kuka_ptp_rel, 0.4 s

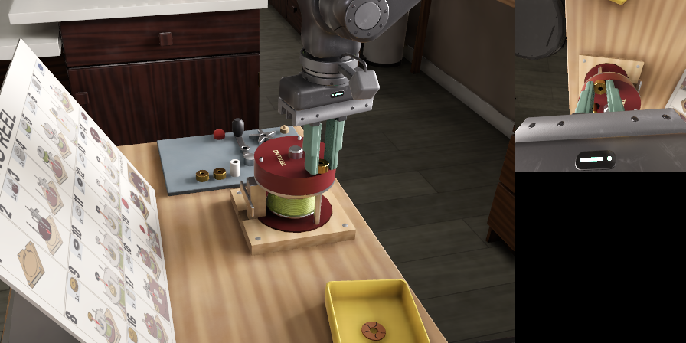R joints -25 40 88 0 51 -102, 531 153 123, 0 1 -100, 79 61 0, 18. Torso joints 471. Camera 480 810 515, 17 -83 -53, -98 -21 1

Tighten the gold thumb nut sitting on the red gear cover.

PTP_REL {A1 0.00, A2 -0.17, A3 0.38, A4 -0.16, A5 -0.49, A6 51.44}
GRIP(0.0)
